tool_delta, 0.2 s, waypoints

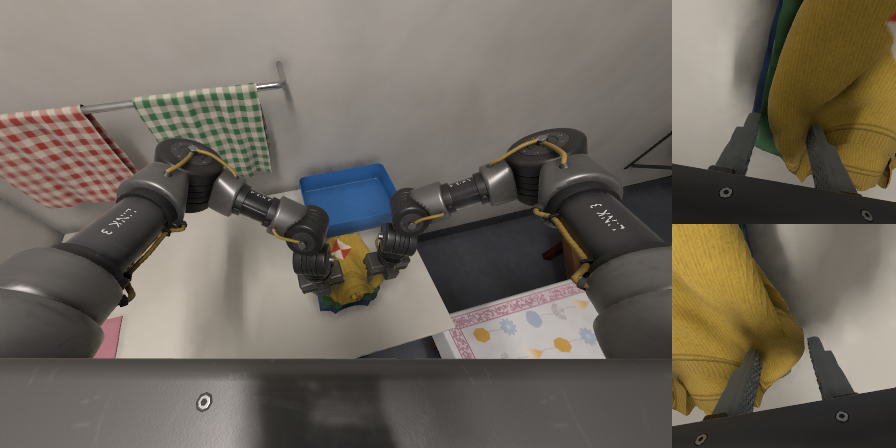R 126 699 286, -9 100 -2, 96 9 25, 45. L -27 698 246, 11 99 3, 96 -12 25, 45. Base. Head 0 56. Camera 760, 0 83 56, 100 0 0

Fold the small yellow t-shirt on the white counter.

R500500502500500500500 L500500501500500500500 B500500500
